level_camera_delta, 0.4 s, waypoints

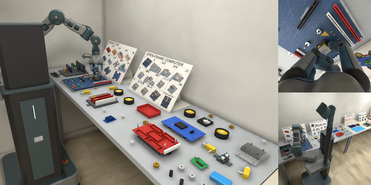R -304 503 1522, 0 100 0, 80 0 60, 0, tips 0 24 126, 27 0 162, 0 -17 94, -28 0 162. Base. Camera 558, 2 39 92, 100 -5 0

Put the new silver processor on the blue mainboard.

R500507500t500505495i495500499m500496500r505500499 B500500500
